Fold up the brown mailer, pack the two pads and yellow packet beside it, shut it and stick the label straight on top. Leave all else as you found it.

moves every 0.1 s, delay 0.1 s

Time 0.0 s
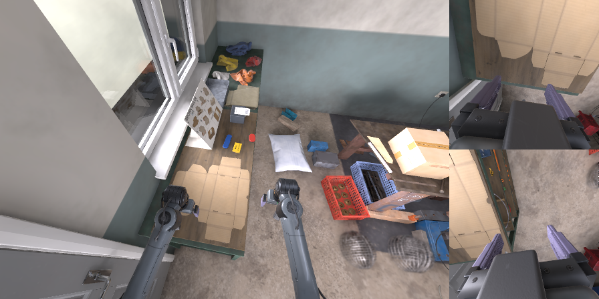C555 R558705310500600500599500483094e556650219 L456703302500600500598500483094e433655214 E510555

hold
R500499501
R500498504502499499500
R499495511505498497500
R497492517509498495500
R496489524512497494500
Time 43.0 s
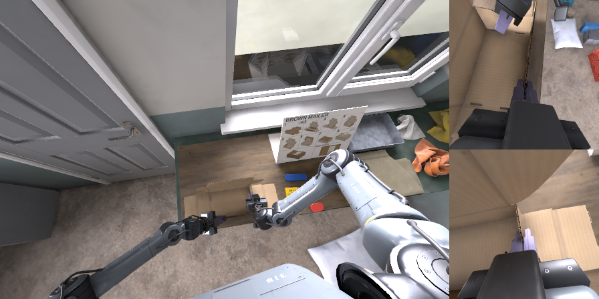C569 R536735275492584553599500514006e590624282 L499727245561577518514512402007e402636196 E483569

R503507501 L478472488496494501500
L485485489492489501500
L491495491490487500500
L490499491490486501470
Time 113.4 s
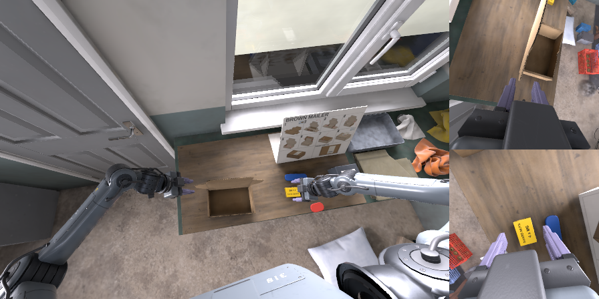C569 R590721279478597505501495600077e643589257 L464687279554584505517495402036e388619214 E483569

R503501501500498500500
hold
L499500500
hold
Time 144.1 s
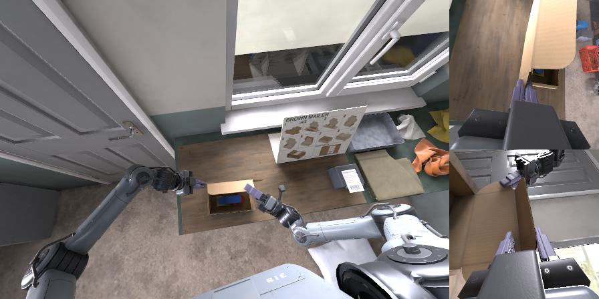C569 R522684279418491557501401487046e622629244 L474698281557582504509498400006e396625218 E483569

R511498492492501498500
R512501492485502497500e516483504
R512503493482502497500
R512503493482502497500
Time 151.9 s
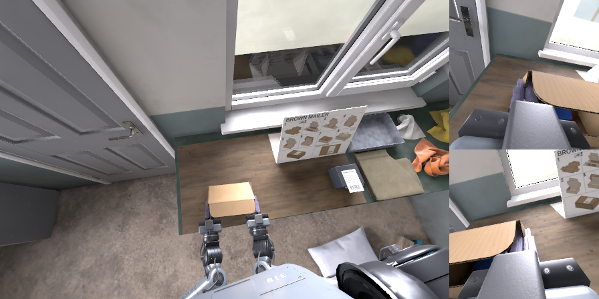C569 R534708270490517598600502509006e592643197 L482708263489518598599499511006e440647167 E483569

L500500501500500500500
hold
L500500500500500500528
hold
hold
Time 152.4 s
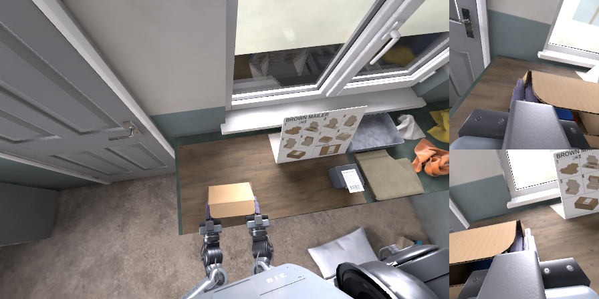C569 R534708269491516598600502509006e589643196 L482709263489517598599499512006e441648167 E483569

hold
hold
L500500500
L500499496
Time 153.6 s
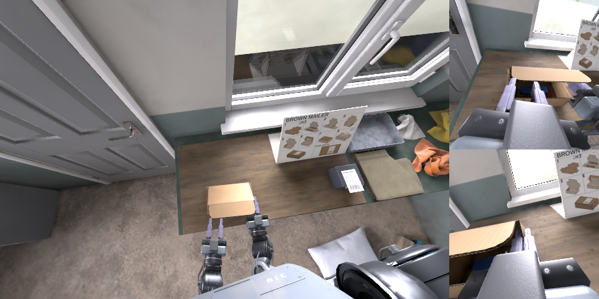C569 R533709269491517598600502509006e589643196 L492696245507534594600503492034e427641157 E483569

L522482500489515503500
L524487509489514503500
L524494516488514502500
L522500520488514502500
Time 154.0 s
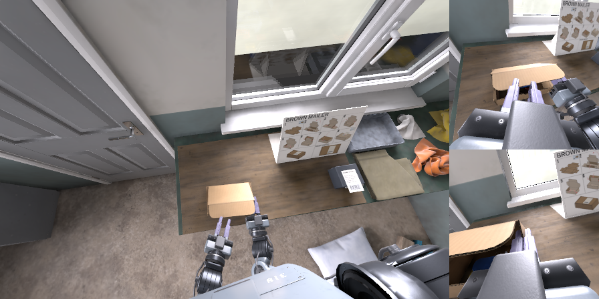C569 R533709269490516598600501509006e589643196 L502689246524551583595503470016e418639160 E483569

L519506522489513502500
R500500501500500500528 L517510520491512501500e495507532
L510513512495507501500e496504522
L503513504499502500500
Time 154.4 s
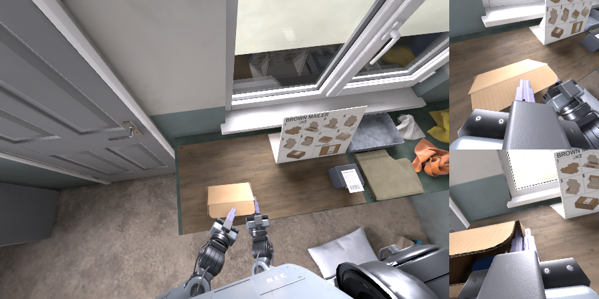C569 R533709269490517598600501509006e589643196 L510692255537563569588500453000e416642172 E483569

L501508499500501499500
hold
L499501501
R500500500
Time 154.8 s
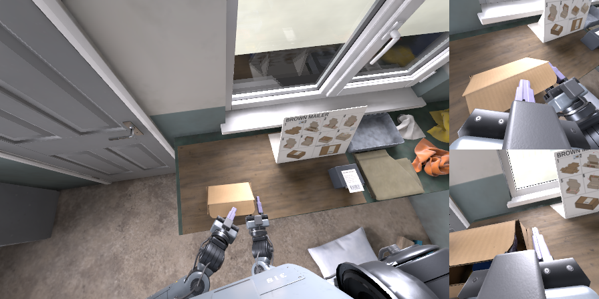C569 R533709269490517598600501509034e589643196 L510695255538563568588500452000e416642174 E483569

hold
hold
L500503500503500498500
R501499496 L500505500506500497500
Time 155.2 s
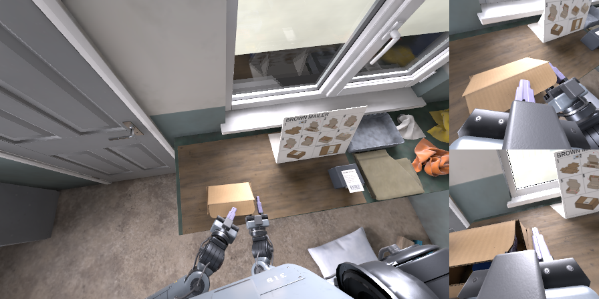C569 R533709269491516598600501509034e589643196 L510695255538562569588500452000e416642174 E483569

R506497479500499500500e505491480 L499505500504500498500
R513495464499498499500e511482466
R520497470495494498500e531479480 L500501499
R524500488491489496500e551479503
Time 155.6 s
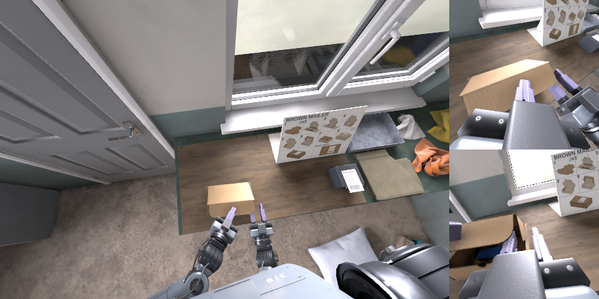C569 R537707259488519598599501512034e592639188 L510696255540558571588500452000e415642173 E483569

R527502500490486494500
R526503502490485494466
R522503507490485495500 L500500500
R518503513489486495500
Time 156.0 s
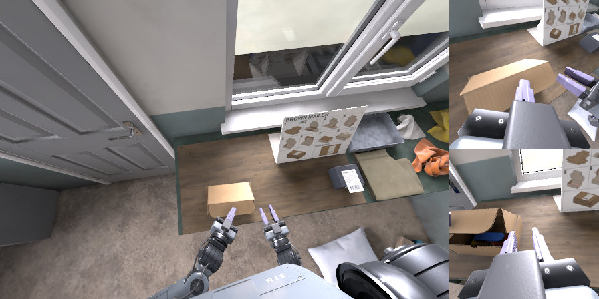C569 R548708258471534589595496532034e614629193 L510696255540558571588500452000e415642173 E483569

R510503518489486495500
R501503520490486495500
R496503520490486495500
R495503520489486494500
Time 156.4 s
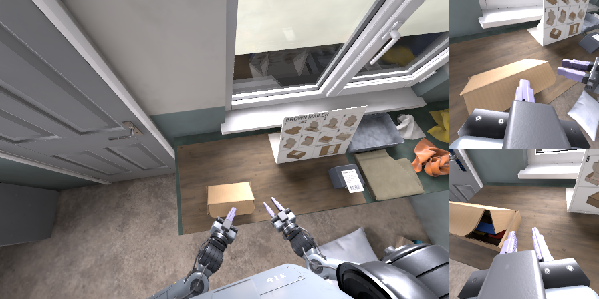C569 R551710266457550575585496552034e631621208 L510696255540558571588500452000e415642173 E483569

R495502520489486494500
R495502520489486495500
R495502520489486495500
R495502519490485495500
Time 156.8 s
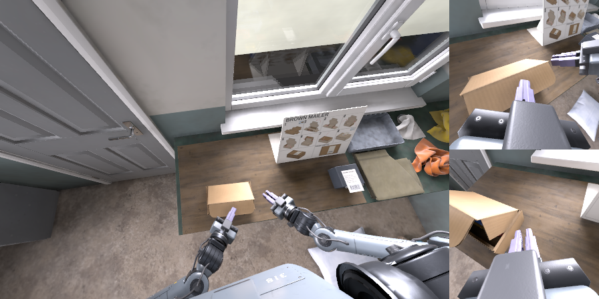C569 R549711275448565555572499569003e638614225 L510696255540558571588500452000e415642173 E483569

R496502519490485494500
R497502519489486494500
R496501519489486495500
R496501519489486495500
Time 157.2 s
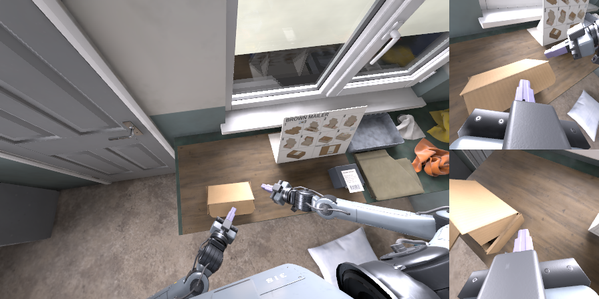C569 R547712283444576533556505583000e640608239 L510696255540558571588500452000e415642173 E483569

R497502519489486494500
R497502519489486494500
R496501519489486495500
R492502518489486495500
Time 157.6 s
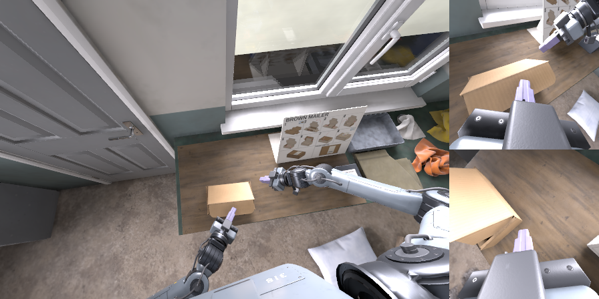C569 R546712292447585509538514591000e636610250 L510696255540558571588500452000e415642173 E483569

R482504517489487495500
R470507514490488496500
R458510506492490496500
R451512500493491496500
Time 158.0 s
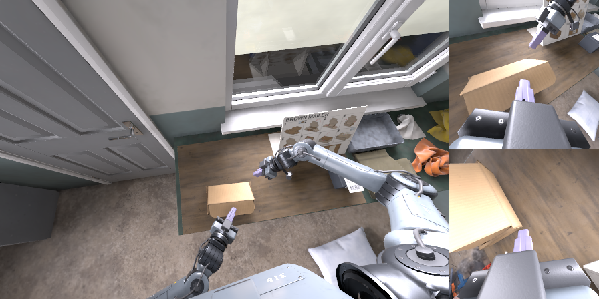C569 R537715298454588486522526594000e622618263 L510696255540558571588500452000e415642173 E483569

R449513497493491496500
R449513497494491497500
R451513494494492497500
R456513490495494497500
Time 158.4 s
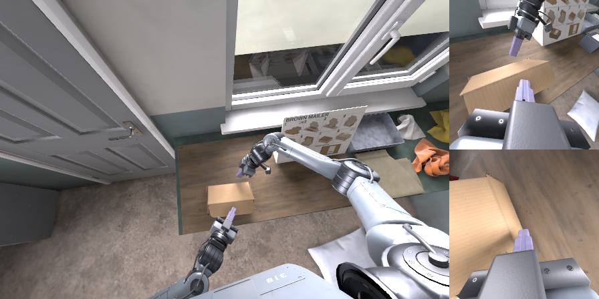C569 R515720297461588472511535593000e598628274 L510696255540558571588500452000e415642173 E483569

R471509487498496498500
R488506486
R498503491
hold
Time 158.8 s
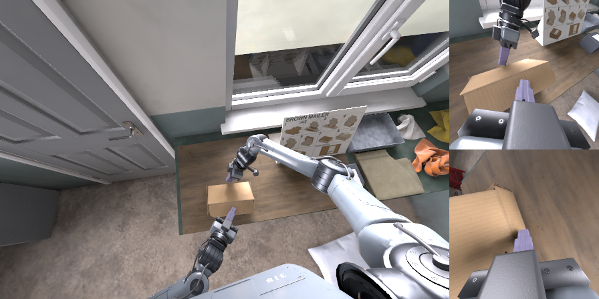C569 R505724292465588467507538592000e583631277 L510696255539558572588500452000e415642173 E483569

hold
hold
R500500498499501500500 L499505497502500499500
R500501497 L498509495503500498500
R499501497499501499500 L498514495506501498500
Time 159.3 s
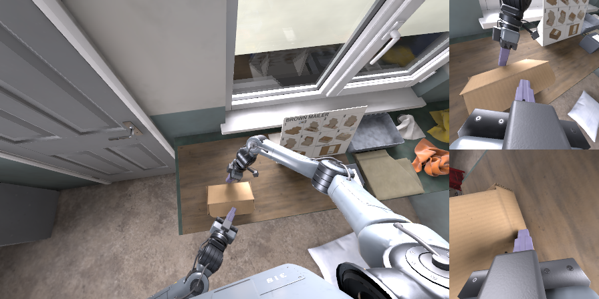C569 R505724291464587467508538592000e584631277 L510697255540556572588500452000e415642173 E483569

L498515497509501498500
L499513499510502499500
L499510500510503501500
L499509502510503503500
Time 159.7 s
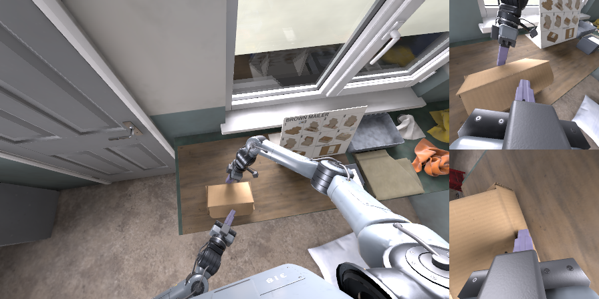C569 R504724291465587467509539592000e583631277 L510703253543547577586503450000e416642172 E483569

L499509502510503503500
L499509503510503503500
L499508503510502503500
L499508504510502503500
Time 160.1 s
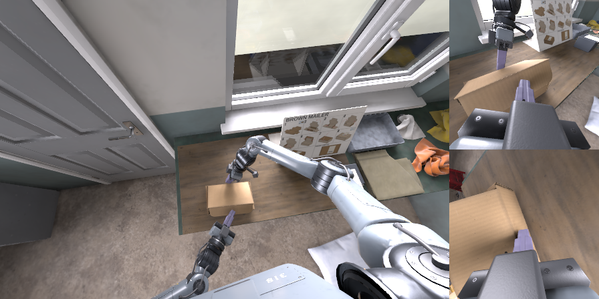C569 R504724291465587467509539592000e583631277 L510706253546536581583514447000e417643173 E483569

L499507504509502503500
L499504504506501502500
hold
hold
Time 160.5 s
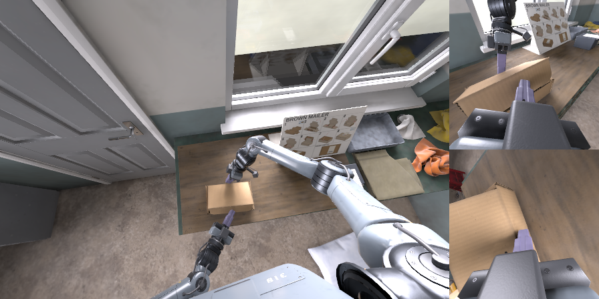C569 R504724291465587467509538592000e583631277 L510709254547527584581523446000e420644174 E483569

hold
L498504507504501504500
L497509511507502507500
L498512508505501506500
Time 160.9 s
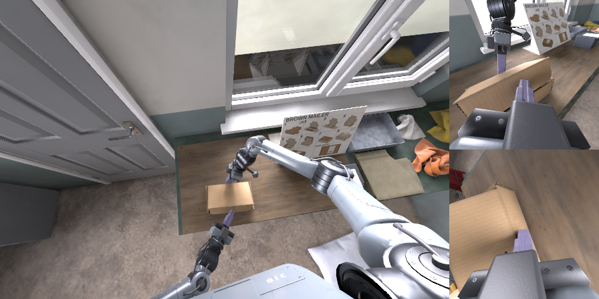C569 R504724291465587467509538592000e583631277 L510709254548526584580527446000e421645175 E483569

L499513502
L500514497
L500513496500500500500
L500508498
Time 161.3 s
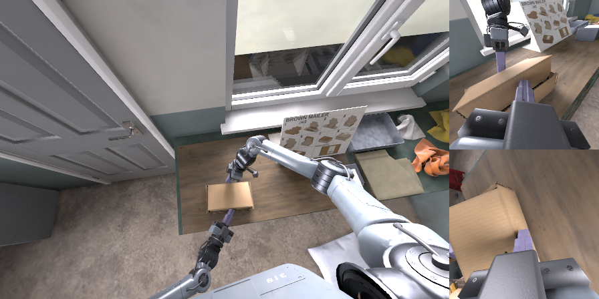C569 R504724291465588467509538592000e583631277 L509715255547525585578533447000e425646176 E483569

hold
hold
L500500494
L500497488499499499500
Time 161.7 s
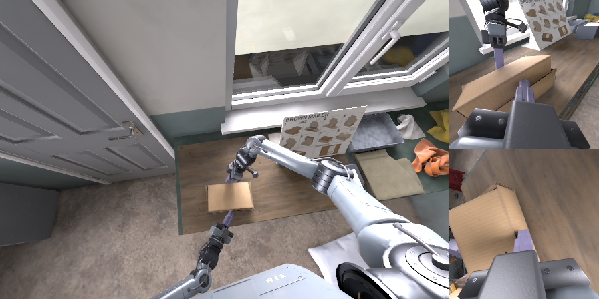C569 R504724291465588467509538592000e583631276 L509717254548524584578533446000e426646176 E483569

L500486491495498496500e488495495
R500500500 L498475501491497492500
L496473511490496490500
L497477516489496489500
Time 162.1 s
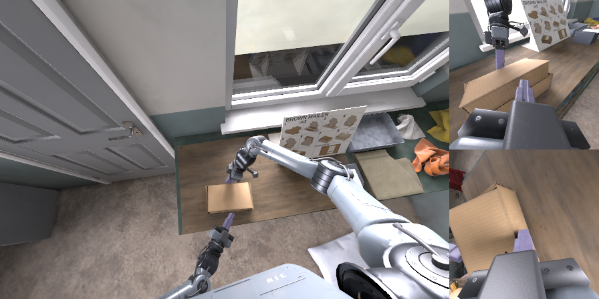C569 R504724290465587467509539592000e583631276 L509711251547528584581524447000e421644173 E483569

L498488522489497489500
L498500526489497491500
L499513516487498498500
L501522501486499505500
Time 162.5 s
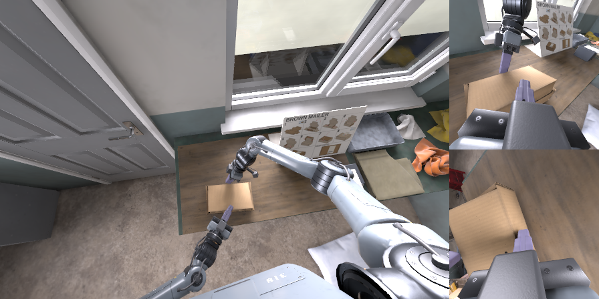C569 R504724291465587467509539592000e583631276 L508706260547534581586502449000e417643176 E483569

L501521494491500505500
L500518495
L500516497e505503504
L500515498e505503505
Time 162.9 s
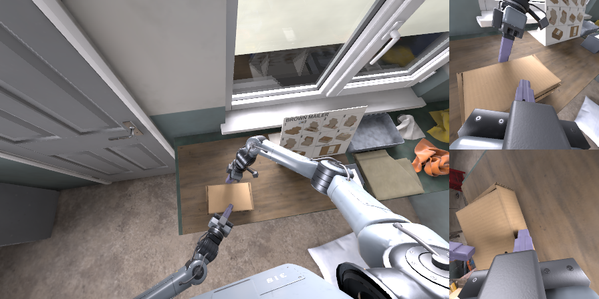C569 R504724291465587467509539592000e583631276 L508714260545547576586500450000e418644177 E483569

L500511499
L500506499
L500504500
L500504500
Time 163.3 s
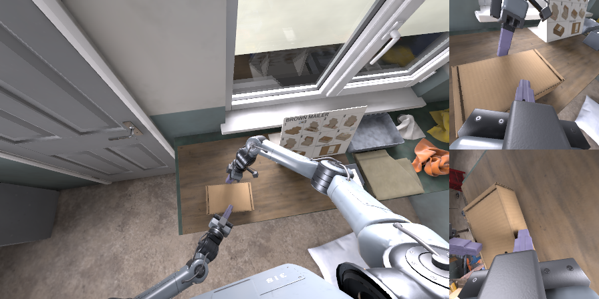C569 R504724291465587467509539592000e583631276 L508718259545547576586500449000e420645178 E483569

L500505500499500501500
hold
hold
hold
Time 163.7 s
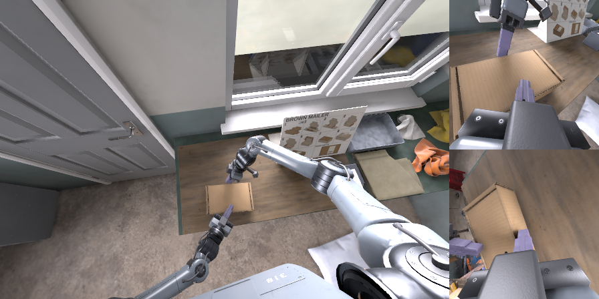C569 R504724291465587467509539592000e583631276 L508718259545546576586500450000e421645178 E483569

R507482502507500499500
R515466504515500498536e543489496 L498502498
R526468497517500498500 L495490497497501501500
R531477487517500498500 L488477498495502502500
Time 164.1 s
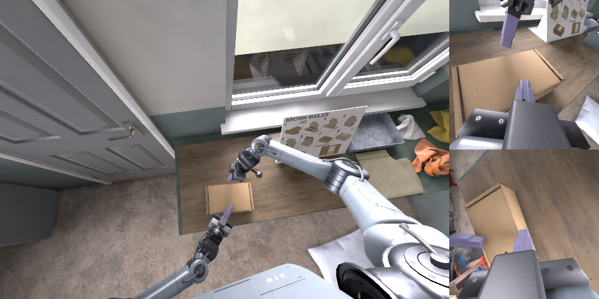C569 R509715292466592480509525596000e593629276 L508718259545547576586500449000e420645178 E483569

R534485480517500498500 L479478497492503503500
R537491478517501498500 L474488496489505504500
R538493477517501498500 L472494495487506504500
R537493477517500498500 L472495495487506504500
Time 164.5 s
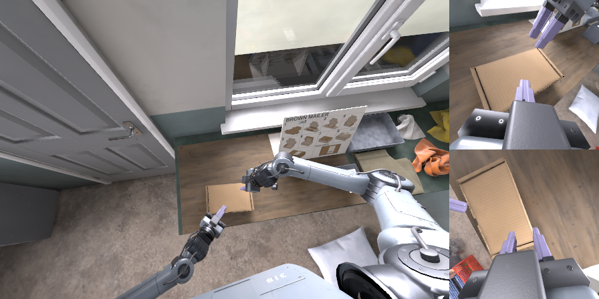C569 R524709283470595504511499599036e615623266 L498711257546559566583496445000e407639178 E483569

R535493478516500498500 L473496495488506503500
R533493480515500498500 L475497495489505503500
R524495486511500498500e522485477 L482498497492504502500
R511498494e509496486 L493499499496502501500
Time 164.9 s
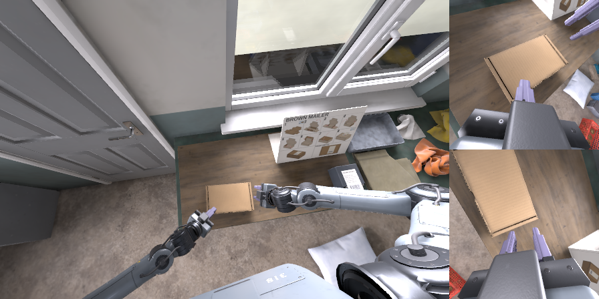C569 R539706274473593526510476597036e632612254 L487709255548572551579491439000e394630181 E483569

hold
hold
hold
hold
B499500499
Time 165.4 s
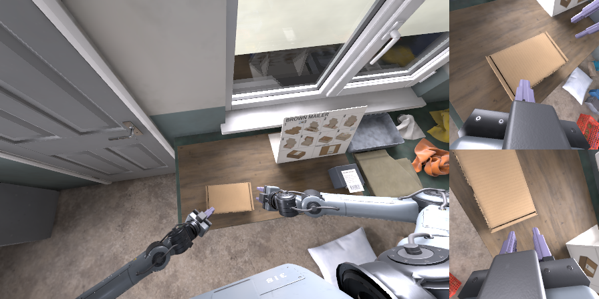C569 R541705273473592528510474596036e634611251 L486709255548573549578489439000e393629182 E483569

B492499492
B480496479
B467493465
B455491453
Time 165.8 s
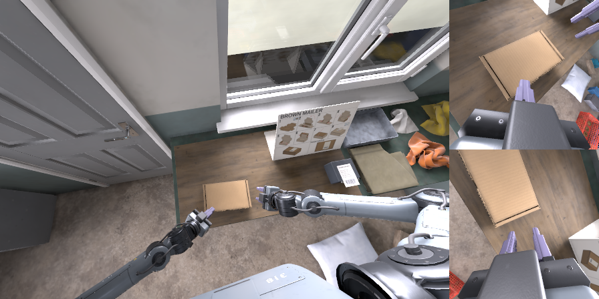C569 R540705274473592528510474596036e633611254 L486709255548573549578490439000e392629182 E483569

B447491445
B441490439
B439490437
B441490438
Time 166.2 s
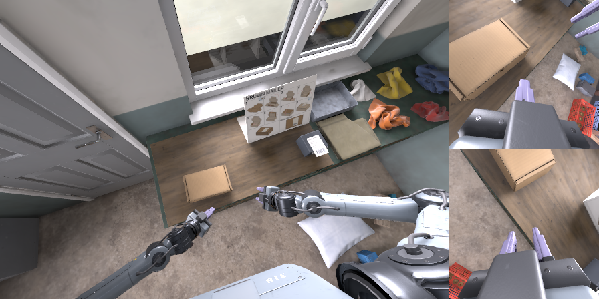C569 R541705273473592528510474596036e631611257 L486709255548573549578490439000e391629182 E483569

L499500500 B445491443
B453492451
R499500501 B463493461
B475495473
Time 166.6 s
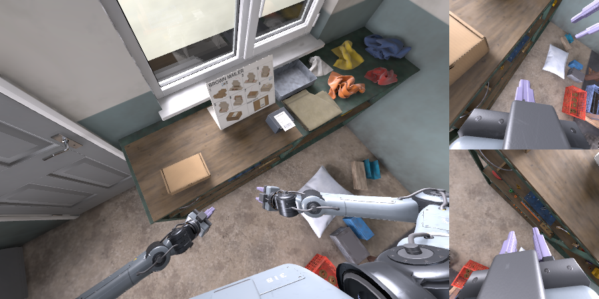C569 R541705273473592528510474596036e633611255 L486709255548573549578489439000e392629182 E483569

B488498487
hold
hold
hold
